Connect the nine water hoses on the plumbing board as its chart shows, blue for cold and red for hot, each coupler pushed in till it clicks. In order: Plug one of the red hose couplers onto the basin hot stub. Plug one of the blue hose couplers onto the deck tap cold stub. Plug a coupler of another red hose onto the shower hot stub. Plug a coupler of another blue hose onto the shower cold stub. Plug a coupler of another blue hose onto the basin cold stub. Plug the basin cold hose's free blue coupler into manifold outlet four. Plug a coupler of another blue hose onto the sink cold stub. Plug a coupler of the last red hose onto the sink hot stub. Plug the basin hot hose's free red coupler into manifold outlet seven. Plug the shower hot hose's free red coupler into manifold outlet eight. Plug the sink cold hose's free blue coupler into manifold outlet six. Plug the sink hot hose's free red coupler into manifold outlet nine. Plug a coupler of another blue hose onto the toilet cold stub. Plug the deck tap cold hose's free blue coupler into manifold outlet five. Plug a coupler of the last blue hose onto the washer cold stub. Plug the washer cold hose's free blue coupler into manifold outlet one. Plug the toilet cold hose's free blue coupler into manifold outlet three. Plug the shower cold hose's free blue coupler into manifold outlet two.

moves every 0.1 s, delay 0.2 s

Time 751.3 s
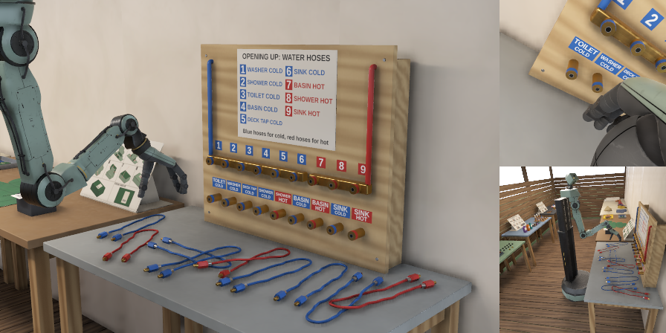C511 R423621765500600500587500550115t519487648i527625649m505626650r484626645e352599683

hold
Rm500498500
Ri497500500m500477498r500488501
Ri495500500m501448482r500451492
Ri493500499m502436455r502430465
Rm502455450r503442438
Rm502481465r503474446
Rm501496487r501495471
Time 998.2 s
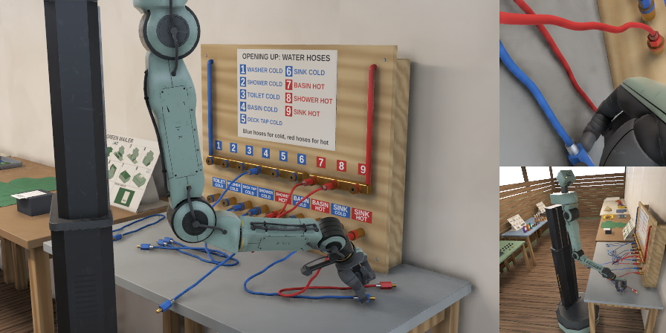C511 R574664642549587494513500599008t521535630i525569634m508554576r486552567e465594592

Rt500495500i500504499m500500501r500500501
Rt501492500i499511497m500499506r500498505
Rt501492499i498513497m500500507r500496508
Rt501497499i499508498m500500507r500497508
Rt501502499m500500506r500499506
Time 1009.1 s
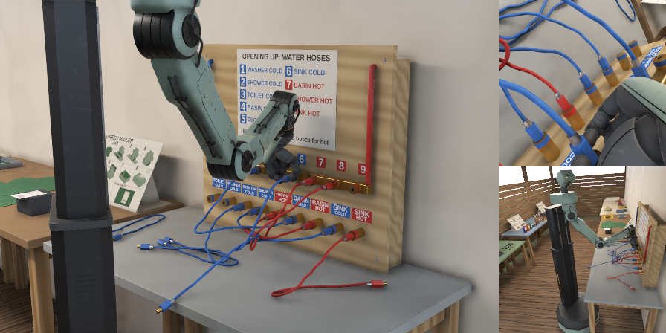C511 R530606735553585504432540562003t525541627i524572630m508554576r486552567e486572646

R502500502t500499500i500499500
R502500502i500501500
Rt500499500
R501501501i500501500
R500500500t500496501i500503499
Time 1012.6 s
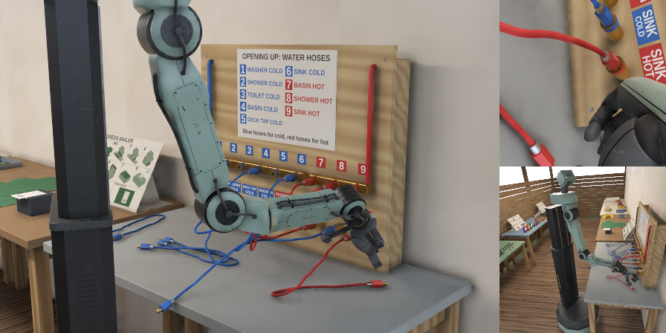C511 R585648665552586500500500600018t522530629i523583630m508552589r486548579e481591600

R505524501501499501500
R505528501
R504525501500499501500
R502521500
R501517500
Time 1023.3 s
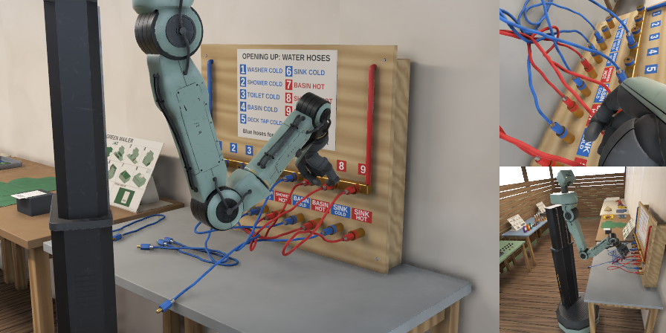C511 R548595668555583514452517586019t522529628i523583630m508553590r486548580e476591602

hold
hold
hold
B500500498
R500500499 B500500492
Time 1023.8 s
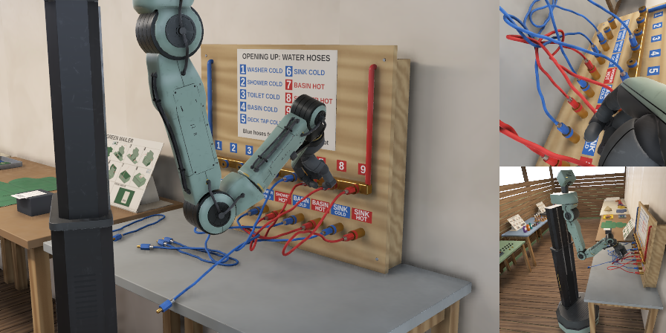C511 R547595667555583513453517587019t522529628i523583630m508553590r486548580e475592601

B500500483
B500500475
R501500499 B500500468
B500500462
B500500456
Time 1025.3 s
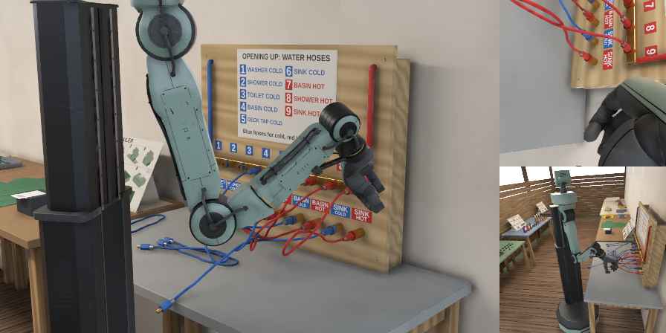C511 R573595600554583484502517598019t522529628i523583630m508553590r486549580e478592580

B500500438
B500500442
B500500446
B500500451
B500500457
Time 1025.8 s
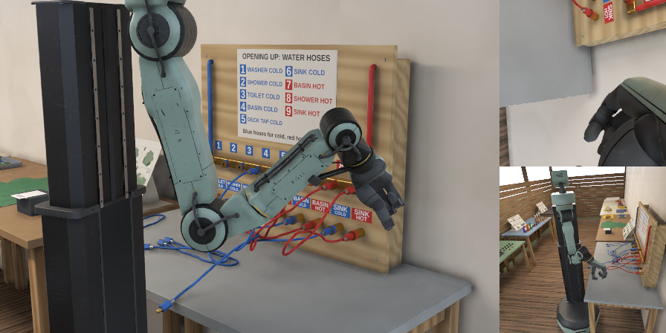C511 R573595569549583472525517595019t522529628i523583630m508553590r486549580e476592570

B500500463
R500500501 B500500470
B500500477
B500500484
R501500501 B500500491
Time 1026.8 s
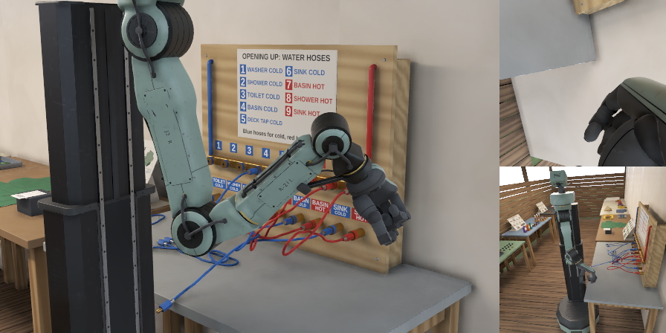C511 R568596550544583465538517591019t522529628i523583630m508553590r486549580e471592566

B465500500
B460500500
B454500500
B449500500
B445500500
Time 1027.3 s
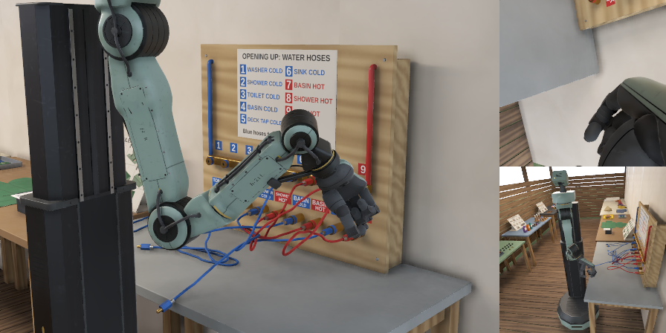C511 R551595562544583465538517591019t522529628i523583630m508553590r486549580e455592578

B442500500
B439500500
B438500500
B437500499
B437500499
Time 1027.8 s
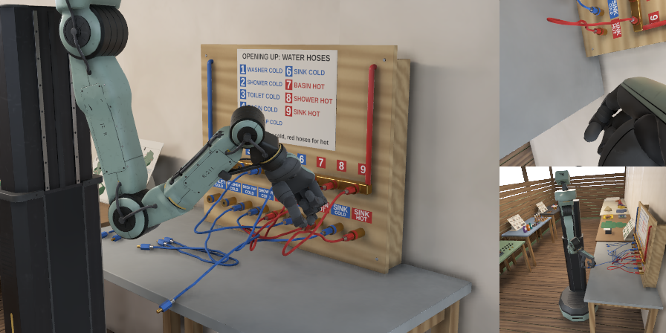C511 R525595581544583465539517591019t522529628i523583630m508553590r486549580e428592597

B438500500
B439500500
B442500500
B446500500
B450500500
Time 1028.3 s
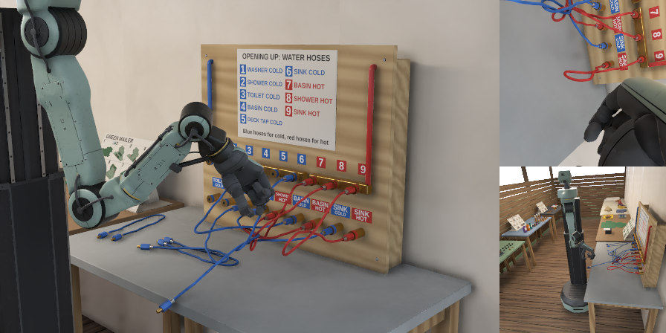C511 R497595601544583465539517591019t522529628i523583630m508553590r486549580e401592617

B454500499
B460500499
B466500500
R501501499 B473500500
B480500500
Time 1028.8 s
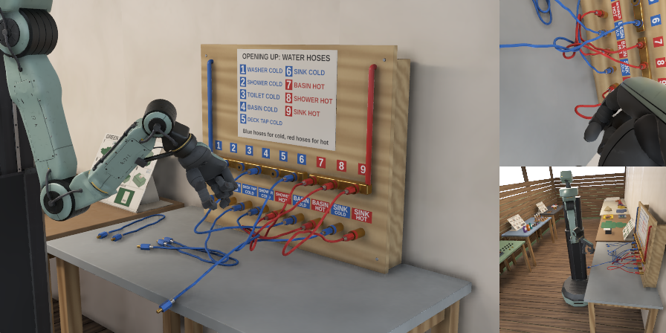C511 R478595615544582465539518590019t522529628i523583630m508553590r486549580e382592631

B487500500
B494500500
B498500503
B500500509
B500500517
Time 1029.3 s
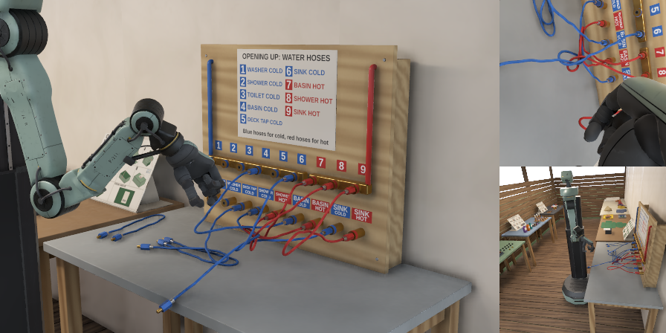C511 R473595619544583465539517591019t522529628i523583630m508553590r486549580e377592635

B500500524
B500500531
R500500501 B501500538
B500500544
B500500550
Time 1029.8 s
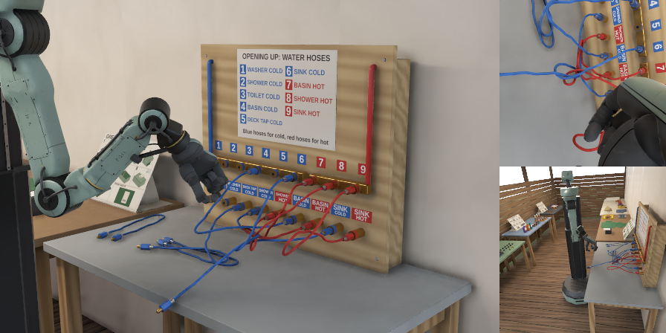C511 R476595632548583470529517594019t522529628i523583630m508553590r486549580e379592638

R500500501 B500500554
B500500558
B500500562
B500500565
B500500566
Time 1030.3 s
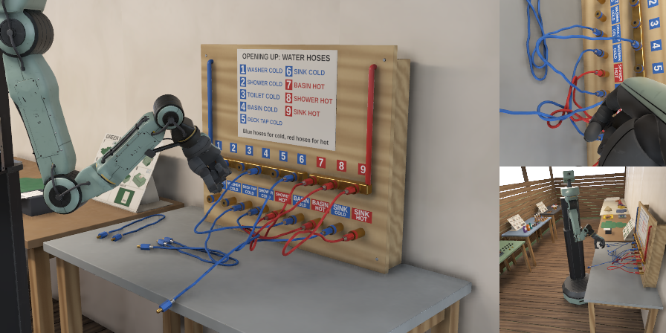C511 R478595662553583480509517598019t522529628i523583630m508553590r486549580e381592647

B500500567
B500500567
B500500567
B500500565
B500500562
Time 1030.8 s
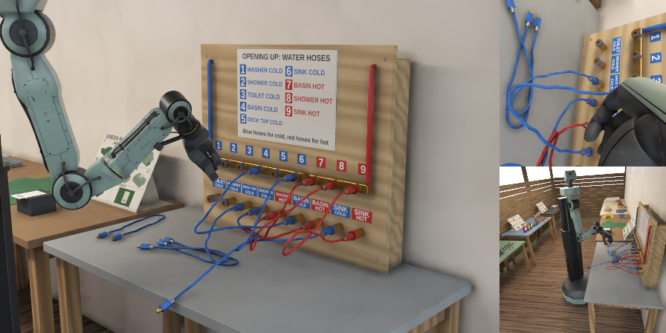C511 R472595696556583494484518597019t522529628i523583630m508553590r486549580e382592657

B500500559
B500500556
B500500551
B500500545
B500500539
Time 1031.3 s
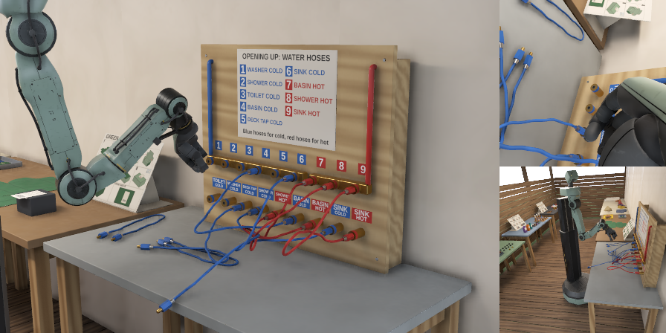C511 R459595724556583507463518591019t522529628i523583630m508553590r486549580e380592666

B500500533
B500500526
R500500499 B500500519
B500500511
R501499499
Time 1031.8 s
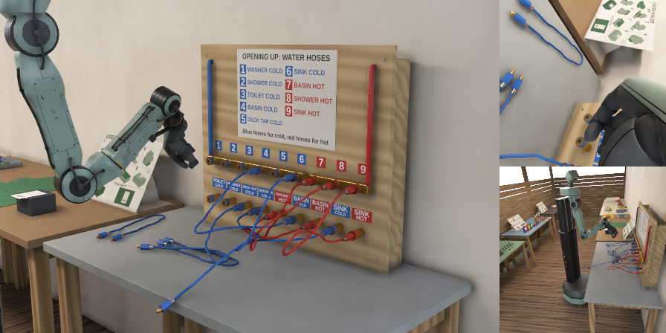C511 R450595737555583513453518586019t522529628i523583630m508553590r486549580e378592671

hold
hold
hold
hold
R488505506500501500500
R476511512500503500500
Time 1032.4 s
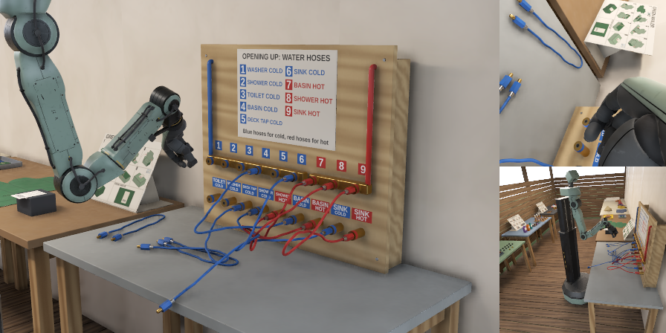C511 R450595738555583514452517586019t522529628i523583630m508553590r486549580e378592671

R470516515500512501500
R468518516501522501500
R470519515502526501500
R474518513502526501500
R477517512502526501500
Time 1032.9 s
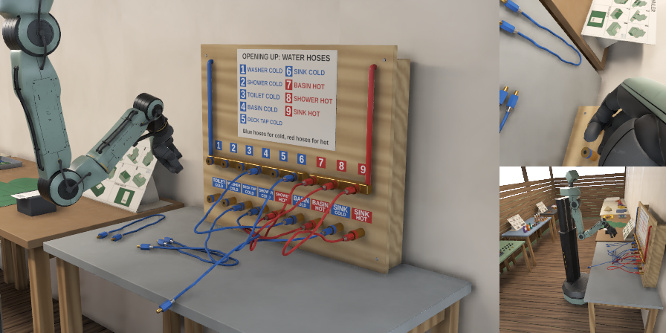C511 R436603744555584501473517595019t522529628i523583630m508553590r486548580e365594665

R478516511503526501500
R478515511503525501500
R478515511502526500500
R479514511502527500500
R479515511503527500500
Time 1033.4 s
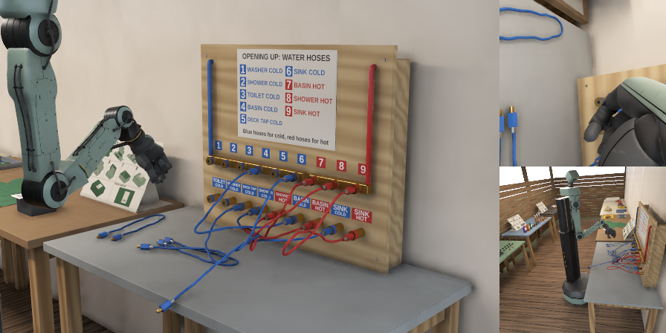C511 R424612749548585477522513597019t522529628i523583630m508553590r486548580e361594663

R478516512503529500500
R477517512503531500500
R476517512503532499500
R476518513502532499500
R475519514503532499500
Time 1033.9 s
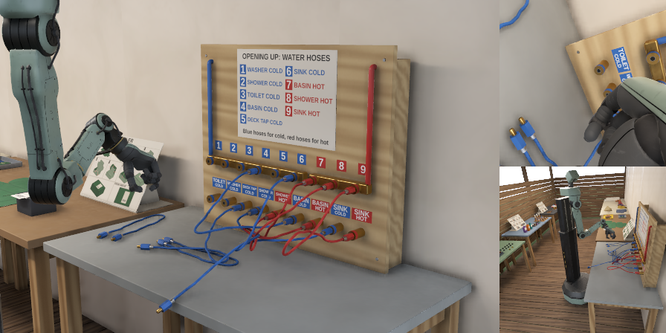C511 R411621754530586459570509570019t522529628i523583630m508553590r486549580e362593675

R475520514504531499500
R474522514507529499500
R474523514511527498500
R474527514512525499500
R474531515512524501500
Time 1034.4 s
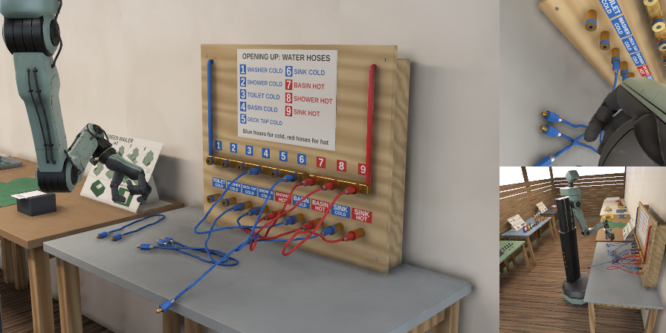C511 R396633762508590457598502520019t522529628i523583630m508553590r486549580e360589692

R480531514508522502500
R488528512502518503500
R495518508499510503500
R499506503
hold
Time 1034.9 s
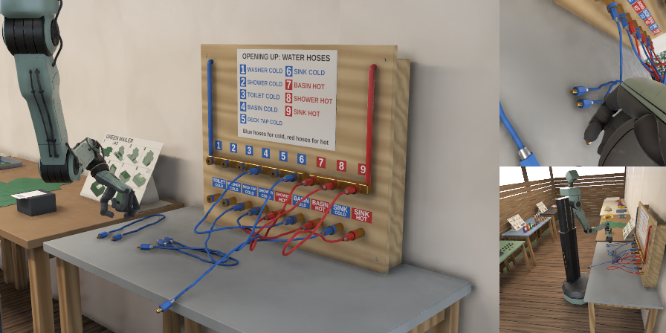C511 R384649769492594468598502481019t522529628i523583630m508553590r486549580e359584704

R500499499501500500500
hold
Rt500499500i500502500
R504503503498503500500t500495500i499505500
R508506505495506499500t499492503i499508503
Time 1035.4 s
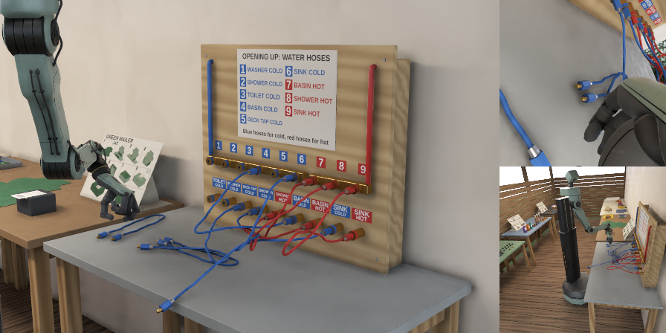C511 R384649769491594468598503480019t522529628i523583630m508553590r486549580e359584704

R509510506494508498500t497490509i498509508
R506513504494508498500t497490514i498508512
R504513502495508499500t498490515i498510516
R502511500495508499500t502493511
R500509499495507499500t502496505
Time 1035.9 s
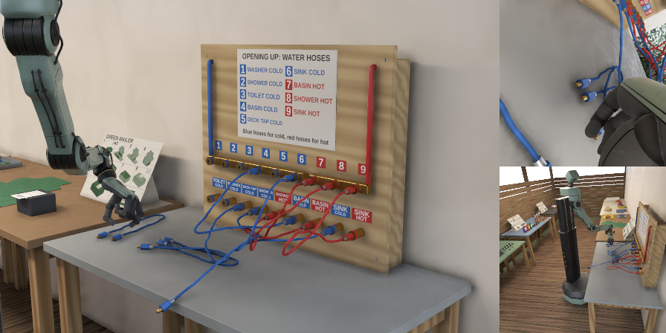C511 R387654771489591461595498468039t519516640i520596641m508553590r486549580e361576718

R500507499496506499500t502499502
R500506500497505499500
R500505500498504499500
R500504500t498500500
R502503499500499500500
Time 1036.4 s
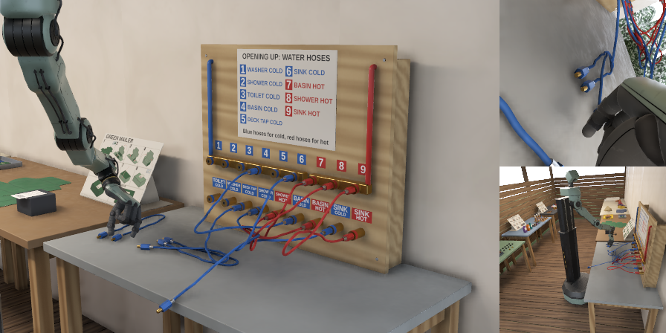C511 R387659770486588455590493457047t522511649i519602650m508553590r486549580e363563733

R507502497499497500500
R512501495497495499500
R515499495497493499500
R513499496498493499500
hold
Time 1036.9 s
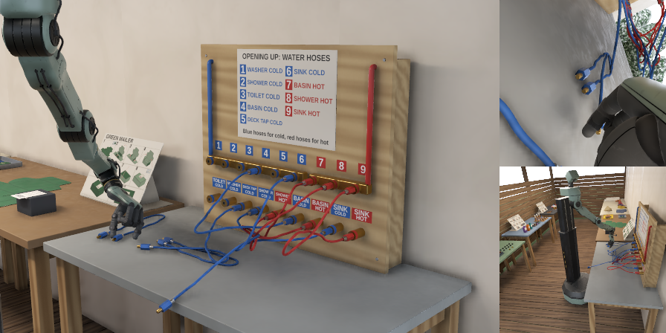C511 R391660769489587451592491462047t519511649i519601650m508553590r486549580e364563733

R501500499
hold
hold
hold
R497503499501500502500t500500499i500499498
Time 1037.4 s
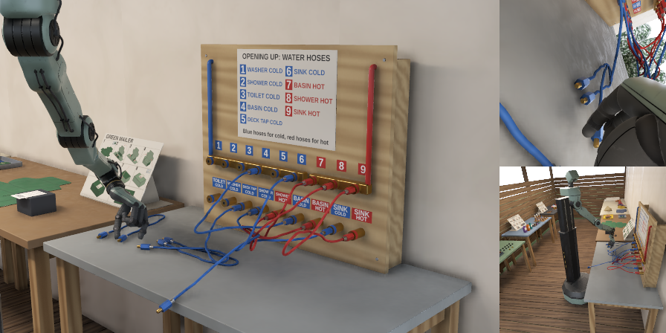C511 R394660768491586450594490466047t519511649i519601650m508553590r486549580e364566731

R493506499501499503500t500503495i500496493
R491508498501498504500t501508487i501493488
R489509499502498504500t503510481i502492484
R490508499502499504500t502509486i502492488
R491506500501499504500i502491493
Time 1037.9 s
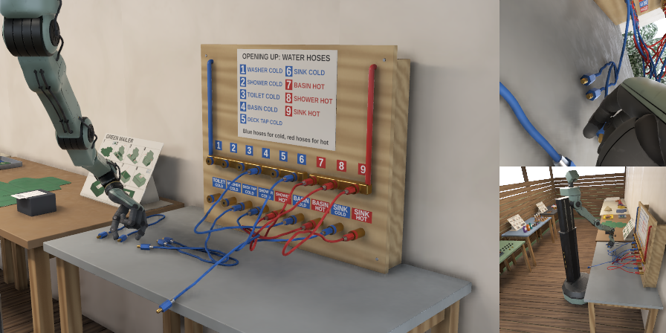C511 R391662768488586451595495468036t520518640i520594640m508553590r486549580e363568728

R494506500501499503500t501506498i501496498
R497504501t500502499i500497499
R499502500i500498500
hold
Rt500501500i500499500
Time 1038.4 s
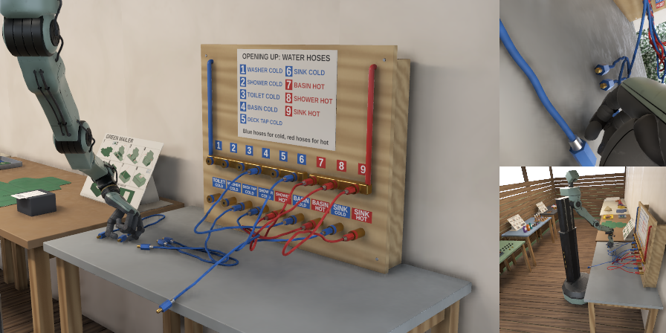C511 R387665768485587453595500469023t522527629i522585630m508553590r486549580e362569727

Rt501504499i501496499m500500499r500500499
Rt501509498i501491497m500500496r500500496
Rt500502500i500498500m500500501r501500500
Rt500502501i500498501m500500502r500500501
Rt500501501i500497502
